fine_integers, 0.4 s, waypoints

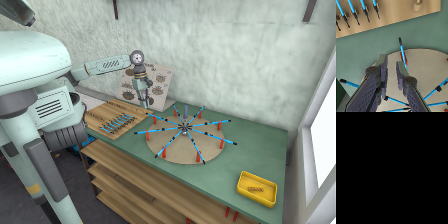R 658 31 136, -2 -13 -99, 97 -24 1, 14. Base. Camera 25 -530 562, 73 48 -50, 54 -84 -1
65813,3104,13554,24052,18737,-1478,1421,0,0,0

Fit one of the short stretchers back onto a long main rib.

64557,16160,6237,21179,21083,-2126,1421,-6,5,-2
